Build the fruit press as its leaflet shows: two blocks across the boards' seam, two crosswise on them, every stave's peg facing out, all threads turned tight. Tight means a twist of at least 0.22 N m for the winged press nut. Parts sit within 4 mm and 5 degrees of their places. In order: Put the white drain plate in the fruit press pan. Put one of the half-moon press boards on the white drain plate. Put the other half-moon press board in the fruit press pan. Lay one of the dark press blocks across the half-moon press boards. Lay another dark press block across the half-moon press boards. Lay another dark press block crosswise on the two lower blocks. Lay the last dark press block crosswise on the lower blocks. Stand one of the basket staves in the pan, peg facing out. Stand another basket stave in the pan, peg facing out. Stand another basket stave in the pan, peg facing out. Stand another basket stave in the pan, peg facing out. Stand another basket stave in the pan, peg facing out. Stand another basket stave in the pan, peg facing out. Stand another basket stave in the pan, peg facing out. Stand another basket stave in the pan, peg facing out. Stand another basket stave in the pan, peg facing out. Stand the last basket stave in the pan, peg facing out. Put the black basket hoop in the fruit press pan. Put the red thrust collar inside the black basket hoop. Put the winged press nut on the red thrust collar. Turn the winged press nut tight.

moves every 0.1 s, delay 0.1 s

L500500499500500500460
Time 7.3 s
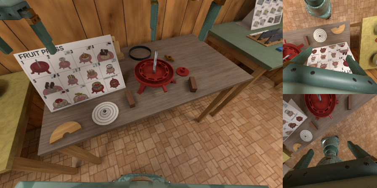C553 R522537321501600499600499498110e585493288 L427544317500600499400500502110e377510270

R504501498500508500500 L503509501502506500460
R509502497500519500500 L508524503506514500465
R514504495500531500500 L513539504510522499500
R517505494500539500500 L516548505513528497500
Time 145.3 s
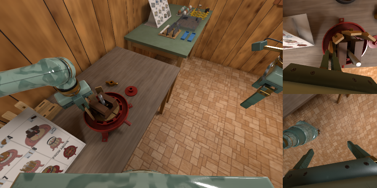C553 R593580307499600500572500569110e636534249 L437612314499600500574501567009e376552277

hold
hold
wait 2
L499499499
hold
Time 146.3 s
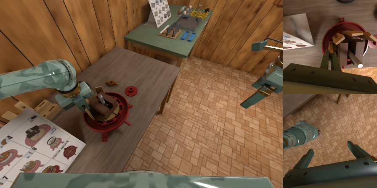C553 R593580307499600500572500569110e636534249 L437613314500600500574500567009e376553276

L500511499
L500505499500500501511
hold
hold
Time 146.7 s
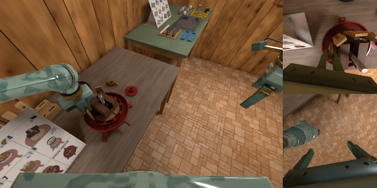C553 R593580307499600500572500569110e636534249 L437617313499600500574501567020e376554276

hold
hold
hold
hold
L499484500
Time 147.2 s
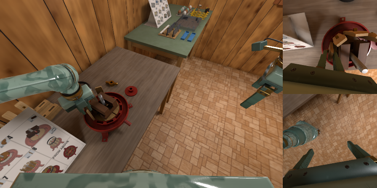C553 R593580307499600500572500569110e636534249 L437617313499600500574501567020e376555276

L496469503500498499500
L484464512500489499500
L470468522500479500500
L459474526499472500500
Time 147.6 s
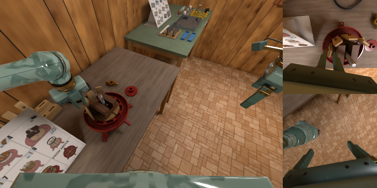C553 R593580308499600500572500569110e635534250 L433606317500600500567500574020e374550276

L452479524500469500514
L447485513500468500500
L443490501500469500500
L442495492500469500500
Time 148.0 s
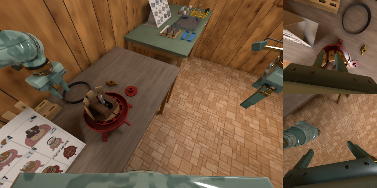C553 R593580307499600500572500569110e636534249 L413598325500600499529501596034e370544269

L442499488500470500500
L442500486500471501500
L442500485500471501500
L442500485501471500500
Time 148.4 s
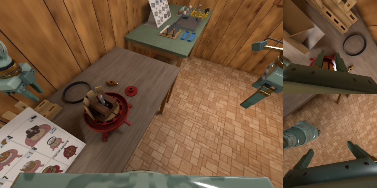C553 R593580307499600500572500569110e636534249 L389597320500600499486501599034e364541255

L443501485501470500500
L445504482500469501500
L448510477500468501500
L456519470500468500500
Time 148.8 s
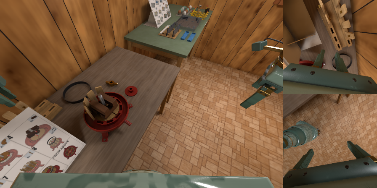C553 R593580307499600500572500569110e636534249 L366599314501600500445501584034e361538243

L465527464500468500500
L473534461500469501500e499496470
L480536462501472501500e500498474
L487533472501480500500
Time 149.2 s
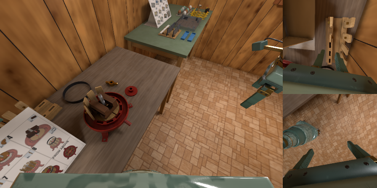C553 R593580307499600500572500569110e636534249 L352610299500600500414500551034e361535232

L493527483500489500500
L497517492500495500500
hold
hold
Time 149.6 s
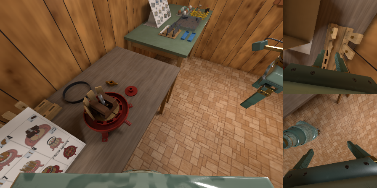C553 R593580307499600500572500569110e636534249 L349620293501600501407500536034e361535228

hold
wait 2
L500500501
hold
hold
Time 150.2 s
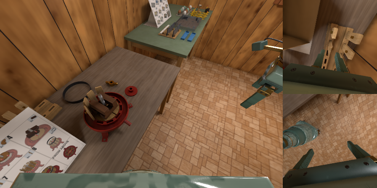C553 R593580307499600500572500569110e636534249 L349620293501600501407500537034e361535228

hold
L500509500
L500517500499501501500
L500520500
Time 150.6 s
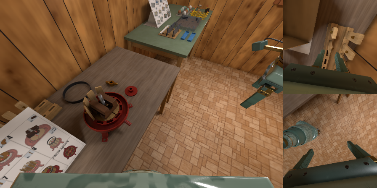C553 R593580307499600500572500569110e636534250 L349623293500600501407500537034e361536229

L501518500
L500510500
hold
L500500499
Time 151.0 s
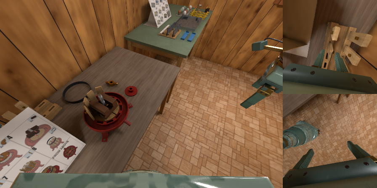C553 R593580307499600500572500569110e636534249 L349629293500600500407500537034e361537232

L500500499500500500466
hold
hold
hold
hold
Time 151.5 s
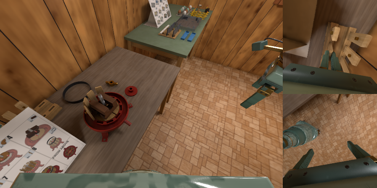C553 R593580307499600500572500569110e636534249 L349629293500600500407500537009e361537232

hold
L501486500
L502471501
L508462504500503500500
L516462508500507500500
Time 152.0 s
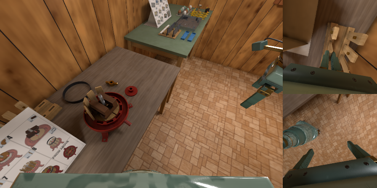C553 R593580307499600500572500569110e636534249 L349623293500600500407500537009e361536230

L528463514500511500500
L536465519500515499500
L541466521499517499500
L543466522499517500500
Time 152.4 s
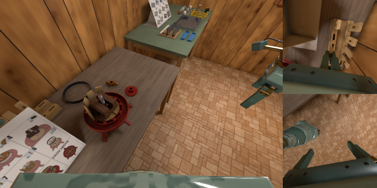C553 R593580307499600500572500569110e636534249 L359608298499600500414499551009e361534228

L544467522500517500500
L544468522500518500500
L544470522499518500500
L545471523499517500500
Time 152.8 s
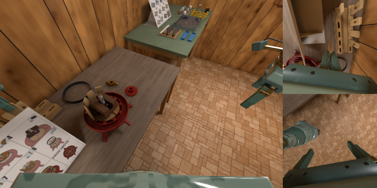C553 R593580307499600500572500569110e636534249 L377594307499600500429499570009e361536237

L546473524500517499500
L547475524500517499500e509501543
L547477523500517500500
L548478524500517500500
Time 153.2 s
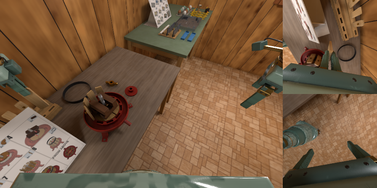C553 R593580307499600500572500569110e636534249 L396583316499600500449500586009e363538253

L548480524500517500500
L548480524500517500500
L548480524500517500500
L549480523500517500500
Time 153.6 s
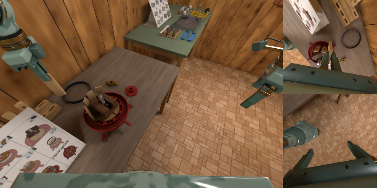C553 R593580307499600500572500569110e636534249 L415575326499600500471500596009e371536272

L548480523501517500500
L548481524501518500500
L548483524501518500500
L548487524500517500500
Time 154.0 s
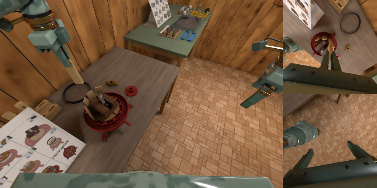C553 R593580307499600500572500569110e636534249 L435567336498600500496500600009e385532289

L545504522500515500500
L538523519501513499500
L524541512501509499500e519537512
L510552505e507544503
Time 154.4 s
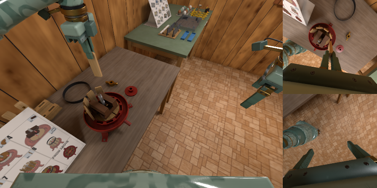C553 R593580307499600500572500569110e635534249 L453568346498600500519501598009e401533301

L502557501501501500500e501546497
L499556499
L499547499
L499534499
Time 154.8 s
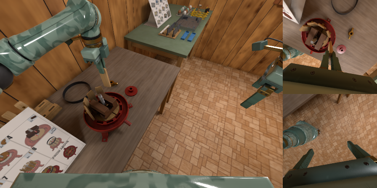C553 R593580307499600500572500569110e636534249 L457589347498600500522500597009e404550301

L499518499
hold
hold
hold
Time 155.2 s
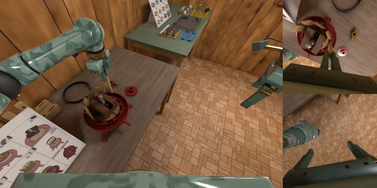C553 R593580307499600500572500569110e636534249 L456599347498600501522500598009e404556300

L500500500
hold
L500504499
L500510499
L500515499
L500515500499499500500
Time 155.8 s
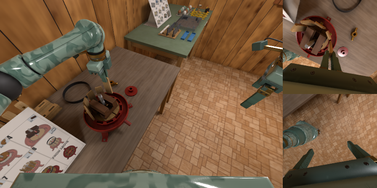C553 R593580307499600500572500569110e636534249 L456601347498600501522500598009e404558300

L500515500
L500517499
L500518499
L500518499
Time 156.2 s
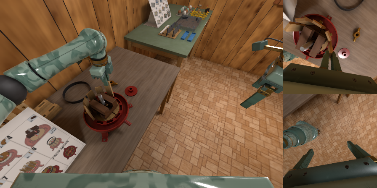C553 R593580307499600500572500569110e636534249 L457608347499600500521501598009e405562299

L500513500
hold
L500501499
hold
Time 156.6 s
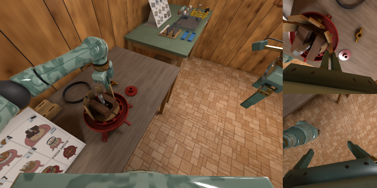C553 R593580307499600500572500569110e636534249 L457613347499600500521501598009e405565298

hold
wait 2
L499499499
hold
hold
